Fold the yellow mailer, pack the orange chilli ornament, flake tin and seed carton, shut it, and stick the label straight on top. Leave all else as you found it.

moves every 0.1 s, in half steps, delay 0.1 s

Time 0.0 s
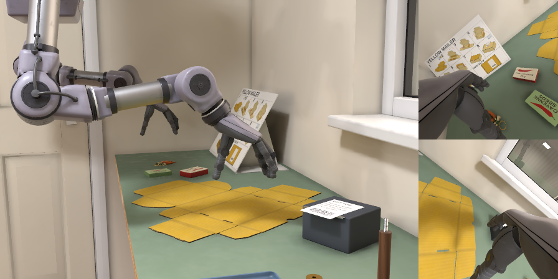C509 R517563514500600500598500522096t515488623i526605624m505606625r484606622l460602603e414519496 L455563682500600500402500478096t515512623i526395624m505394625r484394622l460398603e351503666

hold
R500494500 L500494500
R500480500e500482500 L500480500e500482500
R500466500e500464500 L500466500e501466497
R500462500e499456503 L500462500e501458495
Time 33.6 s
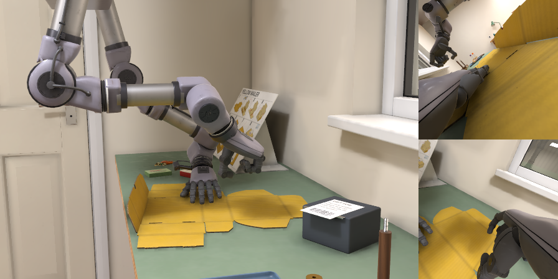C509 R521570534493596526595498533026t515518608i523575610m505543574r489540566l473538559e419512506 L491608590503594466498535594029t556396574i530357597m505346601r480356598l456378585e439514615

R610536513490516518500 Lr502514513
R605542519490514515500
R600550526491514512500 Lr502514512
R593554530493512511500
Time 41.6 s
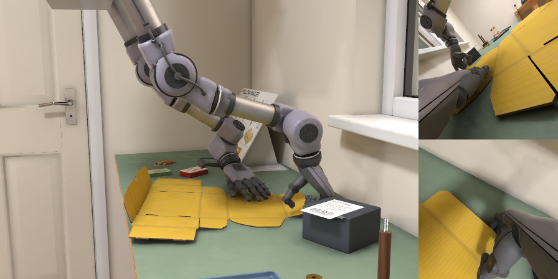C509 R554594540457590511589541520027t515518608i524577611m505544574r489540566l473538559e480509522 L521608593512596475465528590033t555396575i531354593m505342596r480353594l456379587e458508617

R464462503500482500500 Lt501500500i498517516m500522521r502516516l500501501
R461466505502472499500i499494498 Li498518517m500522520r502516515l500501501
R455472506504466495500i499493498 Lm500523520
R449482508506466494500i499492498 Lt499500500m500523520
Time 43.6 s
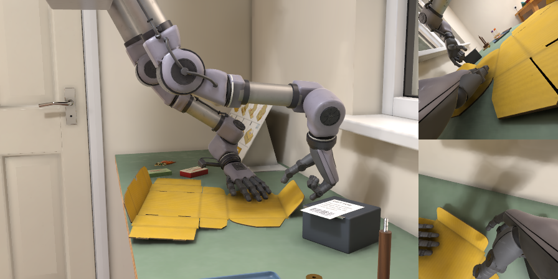C509 R554578536439572534579560514051t515502624i525592625m505544574r489540566l473538559e484508513 L522607592513596474465529589030t555396574i530357597m505346601r480356598l456378585e458508617

R497492495506510510500
Rt500499500 Lm500525521
Lr501512512
hold
Lm500526521
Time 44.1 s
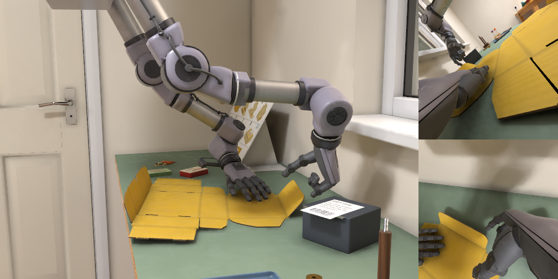C509 R554575535437567541576564512053t515500624i525593626m505544574r489540566l473538559e487506510 L522607592513596474465529589030t555396574i530357597m505346601r480356598l456378585e457508617

R495502503 Lr501512511
R493504504 Lr501511511
hold
Lm500526521r501511510
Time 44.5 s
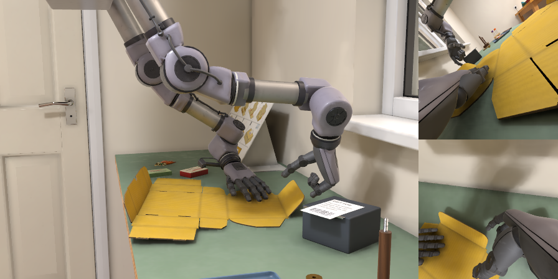C509 R554576535437567540576564512053t515500625i525593626m505544574r489540566l473538559e486507510 L522607592513596474465529589030t555396574i530357597m505346601r480356598l456378585e457508617

Lr502513512
hold
L482536520r501511510
L485524514
L486510508i498517515
L489500502i498517515
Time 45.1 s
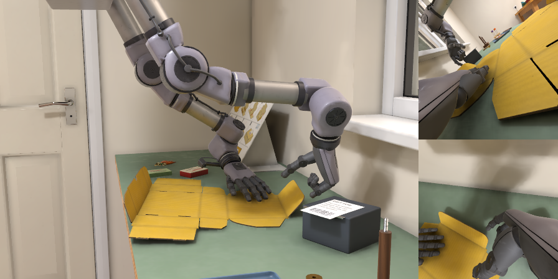C509 R554576535437567540576564512053t515500625i525593626m505544574r489540566l473538559e486507510 L522606592513596474465529589029t555396574i530358598m505347602r480357599l456378585e456509616

L491494501
L493486500i498514511
L492480502i499510508m500518512r500501500
L490472511i499506504m500514509r500495496
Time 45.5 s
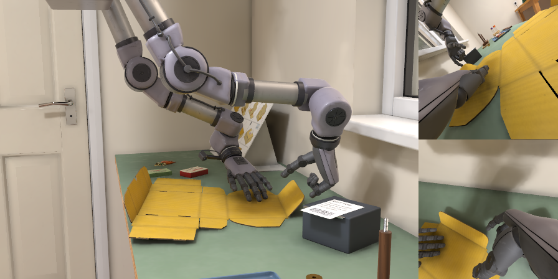C509 R553576535437567540576564512053t515500625i525593626m505544574r489540566l473538559e486507510 L522602591509597479463523590019t555396574i529368608m505356612r481366607l456378585e449511611

L491470517i500499500m500506504r499490491
L496480512i501489491m500498499r499491492
Li502487489m500494496
Li501489490m500486489
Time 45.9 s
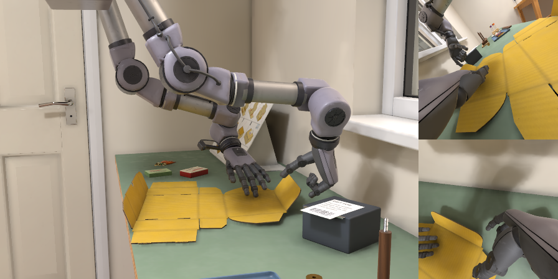C509 R553576536437566540576564512053t515500625i525593626m505544574r489540566l473538559e486507510 L520596593507598483462518591013t555396574i529371610m505367619r480357600l456378585e444513608

L498500501i501492492m500484486r500499499
Li501495495m500487489
Lm500493493
L495502503m500497497
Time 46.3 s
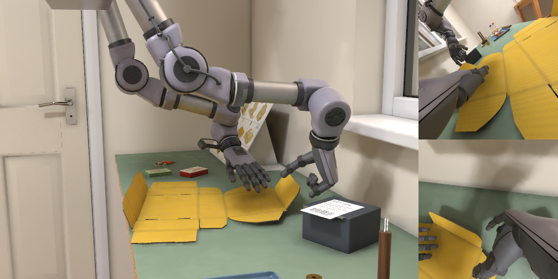C509 R553576536437567540576564512053t515500625i525593626m505544574r489540566l473538559e486507510 L520596594507598484462518591027t555396574i530358598m505350605r480355598l456378585e444512607

L465500523502508499500
L431500544503514501500t501500500m500499499
L411500558503518501500
L411500558501520502500
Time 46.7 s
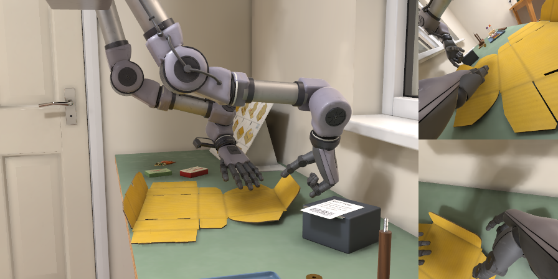C509 R553576535437567540576564512053t515500625i525593626m505544574r489540566l473538559e486507510 L513596598506599484467517593029t555396574i530357597m505347602r480355597l456378585e438514609

L413500557501520502500
L413500557501518502500
L411500558501518502500
L411500558501520502500
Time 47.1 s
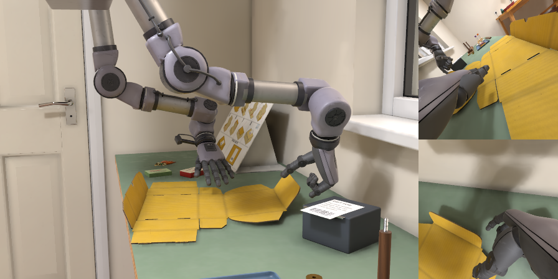C509 R553576535437567541576564512053t515500625i525593626m505544574r489540566l473538559e486507510 L495596610504599485480516597029t556396574i530357597m505347602r480355598l456378585e425516617

L411500558501520502500
L413500557500518500500
L415500556503518501500
L420500553503518501500
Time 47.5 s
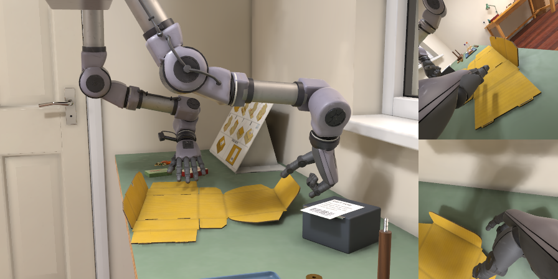C509 R553576535437566540576564512053t515500625i525593626m505544574r489540566l473538559e486507510 L477595622501599485493515599029t556396574i530357597m505347602r480355598l456378585e412515627

R500500500 L450502533
L482502513498504501500
L500500500
hold
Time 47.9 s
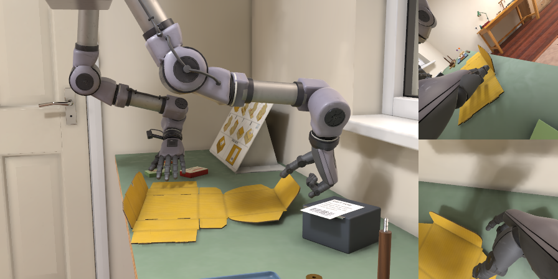C509 R553576536437566541576564512053t515500625i525593626m505544574r489540566l473538559e486507510 L465595630500599486501514599029t556396574i530357597m505347602r480355598l456378585e405514633

L500504496
L500522484
L501538471
L500544472
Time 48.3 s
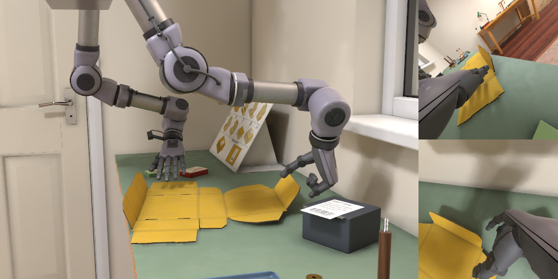C509 R553576536437567541576564512053t515500625i525593626m505544574r489540566l473538559e486507510 L466597628500599486501514599029t556396574i530357597m505347602r480355598l456378585e406514632

L500540484
L500536500
L501534509r500499499
L500538512i500502502m500503504r500501500
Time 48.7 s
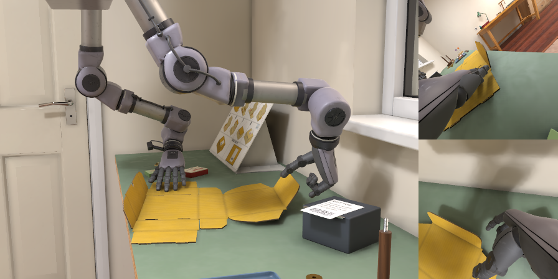C509 R553576536437567541576564512053t515500625i525593626m505544574r489540566l473538559e486507510 L466604625500599484502516599032t556396574i531355595m505343597r480353595l456378585e411515629

L498540513i499505505m500504506
L498532513i499506508m500506509r501505506
L497526511i499509512m500509512r501506508
Li499511514m500511515r501508510
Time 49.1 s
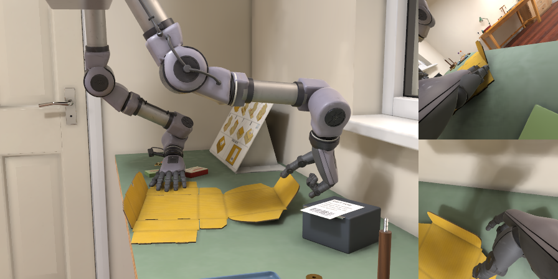C509 R553576535437567540576564512053t515500625i525593626m505544574r489540566l473538559e486507510 L466608626501598478503522598037t556396574i531350587m505338590r479349588l455376582e416515632

Lm500512516r501508511l501503503
R497502502 Li498512515m500513516r501509511l501503504
R488516507500498500500 Li498513516m500514517r501510511
R477534512500496500500 Lt499500500i498514517m500515518r501511512
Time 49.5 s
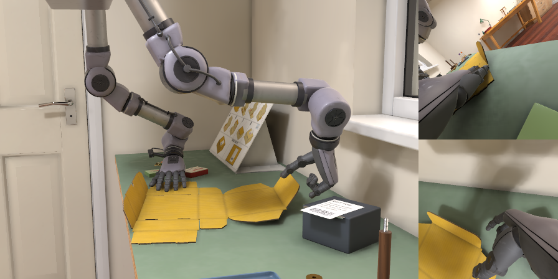C509 R553576535437567540576564512053t515500625i525593626m505544574r489540566l473538559e486507510 L466608625501597477503523597036t556396574i531350588m505339591r479349590l455377583e416515632

R470542516500496500500 Li498515517m500516518r501510511l501503504
R469542514500496500500 Li498515517m500517519r501509510
R467536511505500501500 Li498516517m500518520r501509509
R465526505510506501500 Lt501500500i498517518m500519520
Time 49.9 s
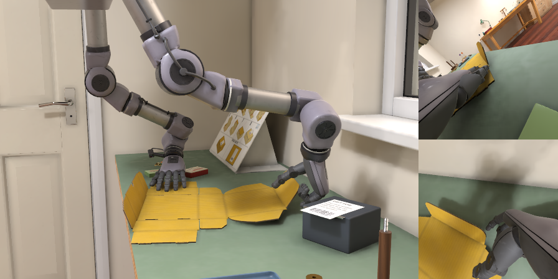C509 R548584538436566539575564514052t515501625i525592626m505544574r489540566l473538559e484508512 L466608625502597476503524597035t555396574i531352590m505340593r479351592l456378585e416515632

R463516497516512504500 Li498518519m500520521r501508508
R464500491521514508500 Li498519520m500521522r501508508
R468478486524506513500 Li497520520m500522523r501509509
R472456489526496519500 Li497521521m500523524r501510510
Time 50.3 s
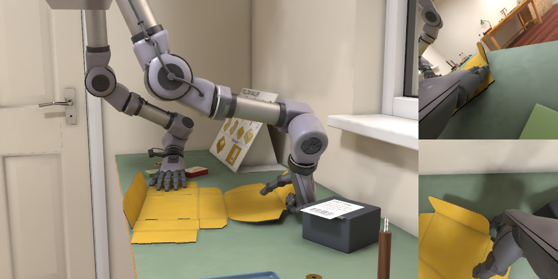C509 R540587538437560550574565516052t515501625i525592626m505544574r489540566l473538559e477511507 L466608625501597476503524597035t556396574i531352591m505341594r479351591l456378585e416515632

R478444490526484519500 Li498519519m500524524r501510511l500502502
R478442490524476516500 Li497520520m500525524r501510511
R476446491519466507500i500499500 Li497521520m500526525r501510512
R472452491517460501500 Li497522520m500527525r501511512
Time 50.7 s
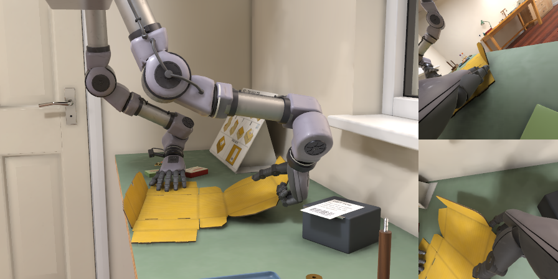C509 R534576535426543553564569534053t515501625i525593626m505544574r489540566l473538559e478510500 L466607625501597475503525597034t556396574i531353592m505341595r480353592l456378586e416515632

R471462494520462495500i500498500 Li497522521m500528526r501511513
R472470491523466488500 Li497523521m500529526l500501501
R470480493528468485500 Lm500530526r501511513
R468488494532472483500i500496501 Li497524521m500530526l500501500
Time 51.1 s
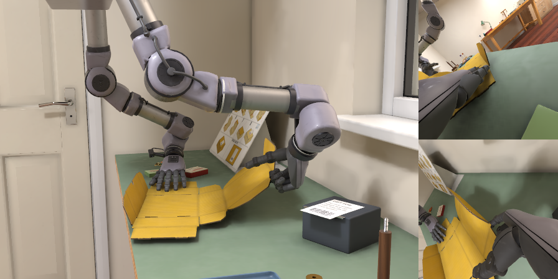C509 R529568533416540537554561558053t515500625i525594625m505544574r489540566l473538559e479509498 L466607625501597474503526597033t556396574i531354593m505342597r480353594l456379587e416515633

R465492496531476481500 Li497525521m500531526r501512513l500500499
R459490494526478482500 Li497525522m500531526r502514514
R444486496522482482500 Li497526522m500532526l500499499
R431484497517486485500i500496500 Lr502514514l500499499
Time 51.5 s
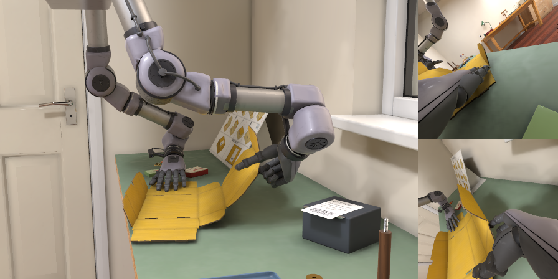C509 R522565531416545530549539578053t515500625i525593626m505544574r489540566l473538559e475510493 L466607624501597474503526596032t556396574i531355594m505343598r480354596l456379586e416515633

R422488498512490486500 Li497526521l500499500
R422492498511494487500 Li497526521m500531525
R420498499507492484500 Li497526521r502514513
R422504498504488484500 Li497527521
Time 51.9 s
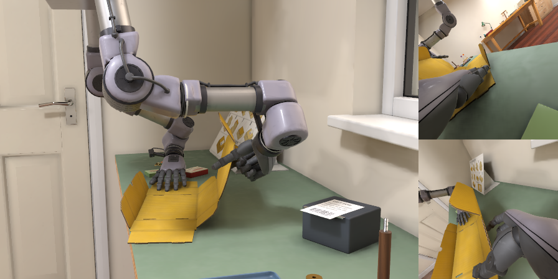C509 R507563530419552528546526585052t515500625i525592626m505544574r489540566l473538559e458512486 L466607625501596473503527596031t556396574i530356596m505345599r480355597l456378585e416515633

R421510501503486482500
R426514501500484481500
R452512501500488488500
Ri500498501 L494534518531496505500i497526520
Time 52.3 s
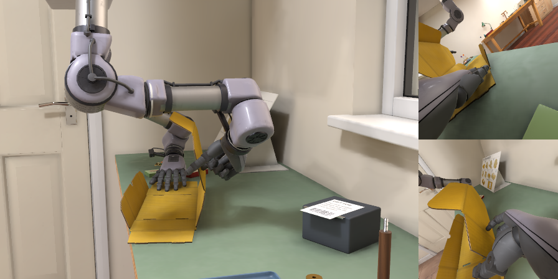C509 R491565529425562522541518589052t515500625i525592626m505544574r489540566l473538559e442512483 L466607624501596473503527596030t556396574i530357596m505345600r480356598l456378586e417515633

hold
R499500503500500500500i500499501
Ri500499500 L494534518
Li497525520
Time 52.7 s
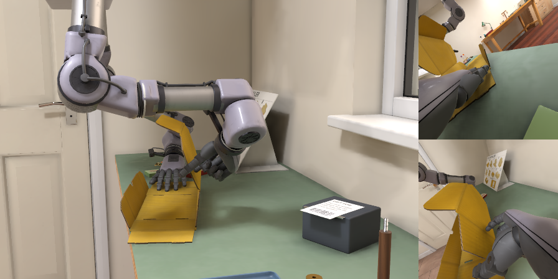C509 R490565529426563521540517590052t515500625i524591626m505544574r489540566l473538559e440512483 L466607624501596473503527596030t556396574i530357597m505345600r480356598l456378586e416515633

Ri500500499
hold
R486506504501498497500
R460516503504496491500
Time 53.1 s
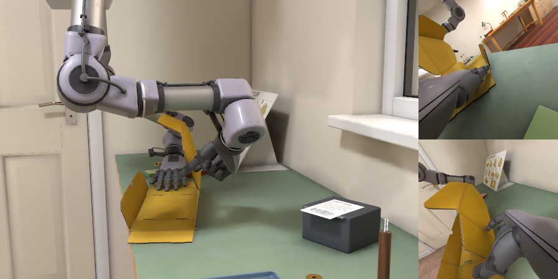C509 R490565529426564521540517590052t515500625i525592625m505544574r489540566l473538559e440512483 L466606624501596473503527596030t556396574i530357597m505345600r480356598l456378586e416515633

R437530503507492481500i500500501
R431540502512484474500
R438546502513480471500 Lr502512512
R444548501515480470500
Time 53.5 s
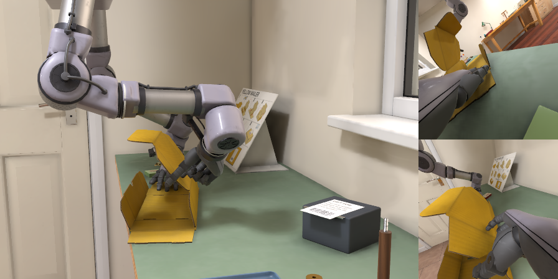C509 R480570529432571520536508593053t515500625i525593626m505544574r489540566l473538559e430511483 L466606624501596473503527596030t556396574i530357597m505345600r480356598l456378586e416515633

R452546501513482476500i500499500
R466538502510486482500 Li497524520
R481524504506490487500
R489514502503494493500
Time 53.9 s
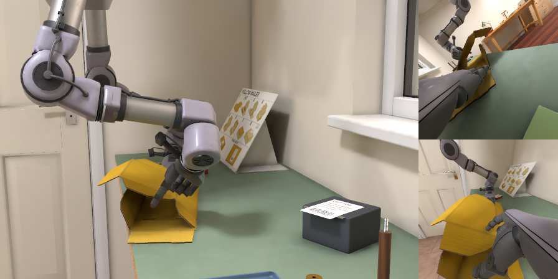C509 R471580529443580519524494597052t515500625i525592626m505544574r489540566l473538559e423509485 L466607625501596473503527596030t556396574i530356596m505345600r480355598l456378586e416515633

hold
Ri500498500
R508490502495504508500 Li497525520
R532466502487514522500
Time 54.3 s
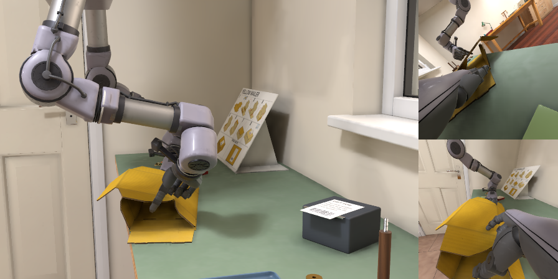C509 R470581529446582520522491597053t515500625i525594626m505544574r489540566l473538559e423509485 L466607625501596473503527596030t556396574i530356597m505345600r480355598l456378586e416515633

R555446502480522533500i500497500
R569438503480526536500
R574444502482526536500
R578454502487524533500 Lr502513512
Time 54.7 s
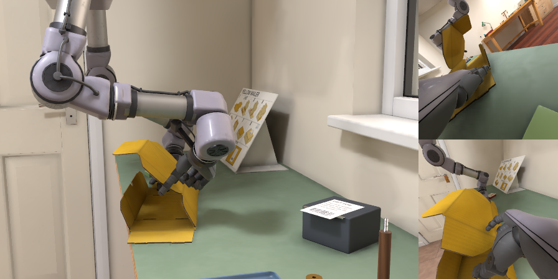C509 R479572529434572520535506594052t515500625i525591626m505544574r489540566l473538559e430511483 L466606625501596473503527596030t556396574i530356597m505345600r480355597l456378586e416515633

R579472499493520527500
R576496491498516520500i500501500
R571518483500510512500
R565534477
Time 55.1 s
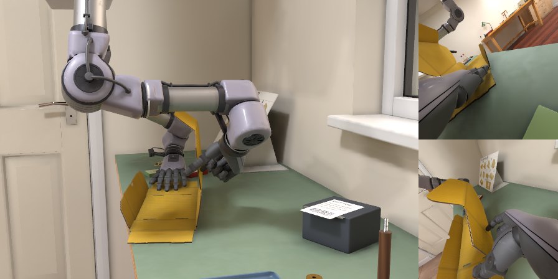C509 R494565529424559526545520587052t515500625i525591626m505544574r489540566l473538559e445512481 L466606625501596473503527596030t556396574i530356597m505345600r480355598l456378586e416515633

R553532480i500501500 Li497525519
R526518489
hold
Li497524519
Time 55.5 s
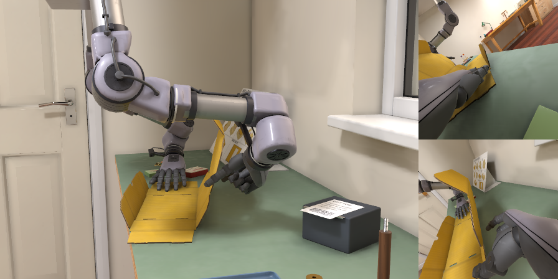C509 R505570525423557528547520586052t515500625i525592626m505544574r489540566l473538559e457512483 L466606625501596473503527596030t556396574i530357597m505345600r480356598l456378586e416515633

hold
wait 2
R501500502
R503500501
hold
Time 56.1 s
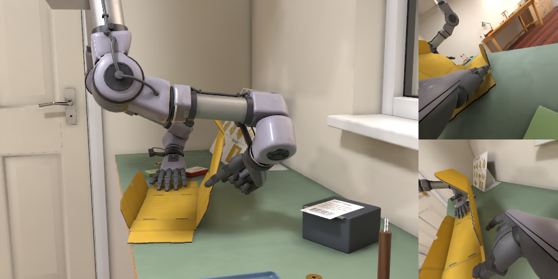C509 R505571525423558528547521586052t515500625i525592626m505544574r489540566l473538559e457512483 L466606624501596473503527596030t556396574i530357597m505345600r480356598l456378586e416515633

Li497524520
hold
Lr502512511
L495522510
L495508503
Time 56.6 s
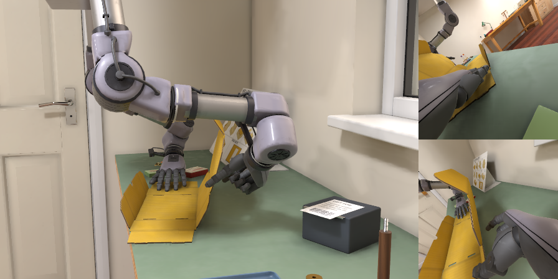C509 R505570524423558528547521586052t515500625i525592626m505544574r489540566l473538559e457512483 L466606625501596474503526596030t556396574i530357597m505345600r480356598l456378586e416515633

L495498499i497523518r502511511
L494492494r501508508
L497486495i498517512
L497480499m500522515r501505504
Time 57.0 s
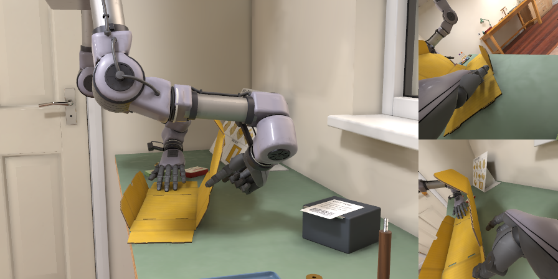C509 R505570525423558528547520586052t515500625i525592626m505544574r489540566l473538559e457512483 L466602623500598479502521598019t556396574i529368608m505356611r481365608l456378586e411515630

L496472509i499507504r500497497
L495468515i500501500m500513508r499492493
L496478512i501489492m500505503r499491492
Li502482486m500496497r499492492
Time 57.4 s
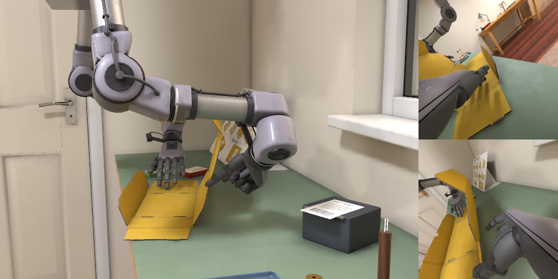C509 R505570525423558528547520586052t515500625i525592626m505544574r489540566l473538559e457512483 L465596624500599485501515599006t556396574i528376613m505373623r481362604l456378586e405514629

R500502500 Li502483486m500482488
Lm500481486r500497496
R500502496499500498500i500499500 L501498502i501496495m500485488
R505506462493504481500t500502500i500497500 L518476510500498500500i500499498m500490491
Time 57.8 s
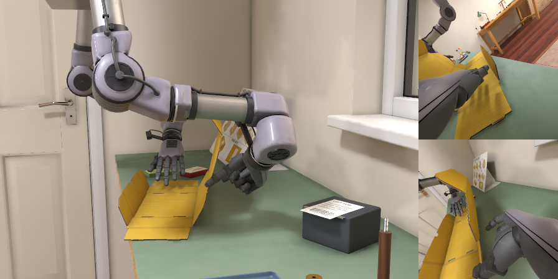C509 R505570525423558528547520586052t515500625i525592626m505544574r489540566l473538559e457512483 L465595625500599486501514599024t556396574i530358598m505356611r480356598l456378586e404514629

R510512419485510460500t500507501i499492501m500500499r500500498l500500499 L538452521500496500500m500492492
R510514396481512449500t500501500i500499500m500500501r500500499l500499500 L550438526500496500500
R508514393480512444500i500502500r500500501l500499500 L550434526500494500500
R509514394480512444500m500500501r500500501l500500501 L553432529500494500500
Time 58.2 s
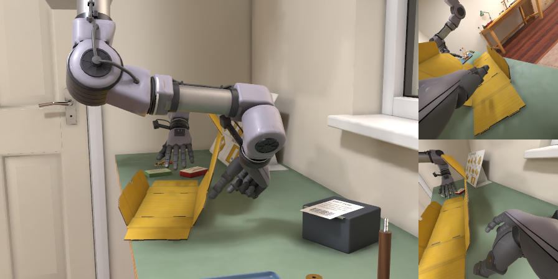C509 R508573509444579525557515581047t515504625i524588626m505544574r489540565l473537559e449507470 L473585629500599486499514599029t556396574i530357597m505347602r480356597l456378586e406514632

R508516393480512444500 L552434527500494500500
R509516394480512444500 L552436527500494500500
R508516397479512445500 L550436526500494500500
R504512430486508462500 L534456517
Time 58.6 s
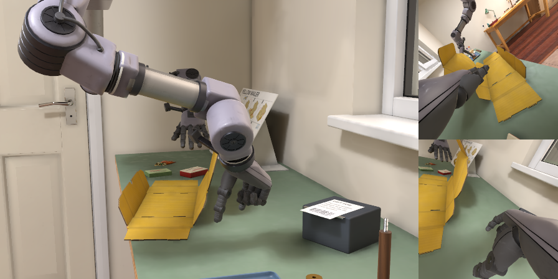C509 R511577486481597515567502574050t515502625i525591626m505544575r489540566l473538560e438492450 L484571635501599486494514599029t556396574i530357597m505346602r480356597l456378586e410513640

R503506470 L514484508
hold
hold
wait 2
R500502500
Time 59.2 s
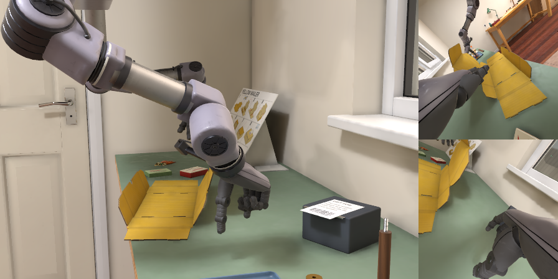C509 R512578480493599511568497573050t515502625i525591626m505544575r489540566l473538560e434486444 L487567636501599486493514599029t556396574i530357597m505346602r480356597l456378586e413512643

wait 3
B497500498
B487500493
B472500486
B457500478
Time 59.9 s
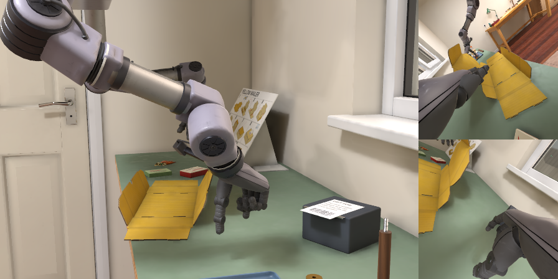C509 R511578479493599511569497572050t515502625i525591626m505544575r489540566l473538560e432486444 L486567635501599486494514599029t556396574i530357597m505346602r480356597l456378586e412512642

B445501472
B439501468
B440501469
B445501472
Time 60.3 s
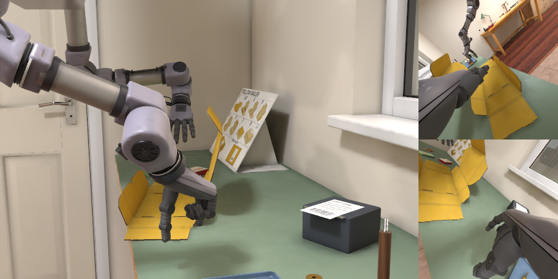C509 R483578468493599512574497567050t515502625i525591626m505544575r489540566l473538560e403486440 L470567626499599486501514599029t556396574i530357597m505346602r480356597l456378586e398512639

B456501477
B469501484
B485500492
hold
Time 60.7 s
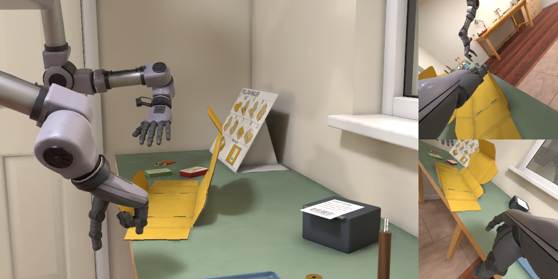C509 R457578461494599512579497562050t515502625i525591626m505544575r489540566l473538560e375486437 L455567619498599486508514599029t556396574i530357597m505346602r480356597l456378586e384512636

hold
hold
hold
hold
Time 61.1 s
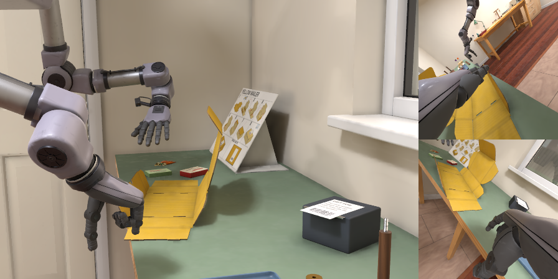C509 R457578460494599512579497562050t515502625i525591626m505544575r489540566l473538560e375486437 L456567619499599486508514599029t556396574i530357597m505346602r480356597l456378586e384512636

hold
R490510541498484497500 L511522487500498500500
R480518580497468495500 L523544472500496500500
R475524602498460492500 L529552466500496500500
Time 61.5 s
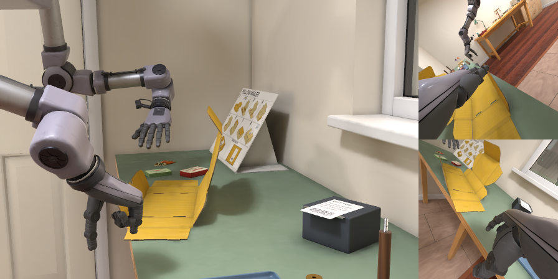C509 R456579465495599511574496567050t515502625i525591626m505544575r489540566l473538560e374488439 L457570617499599486508514599029t556396574i530357597m505346602r480356597l456378586e384513635

R475522602498460492500 L529552464500496500500
R476524599499460494500 L528552465500496500500
R475524602497460495500 L528554465502496499500
R477522601497460495500 L528552465502496499500
